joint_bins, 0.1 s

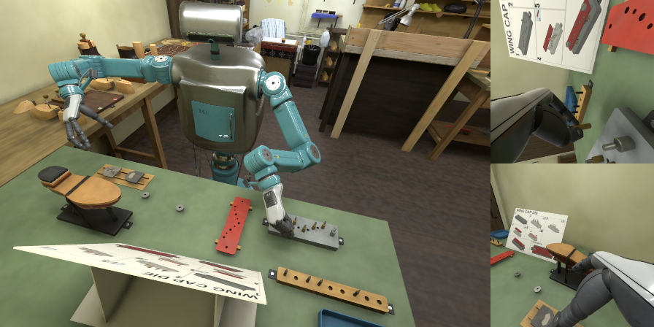R joints 89 80 -63 117 100 -55 42, 492 -264 1045, -5 57 -82, 100 9 0, 96, tips 15 -12 123, 21 106 124, 4 106 125. L joints 50 38 -31 108 -4 -100 13, 578 400 923, 0 68 -74, -99 -11 -10, 0, tips 15 -36 124, 16 -56 126, 7 -44 64. Torso joints 234. Base. Camera 953 332 1478, -73 -16 -66, -26 97 6

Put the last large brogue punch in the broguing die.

128 128 128 128 128 128 128 255 128 128 128 128 128 128 128 128 128 120 131 130 144 127 118 131 0 128 128 128 128 128 128 128 128 128 128 128 128 128
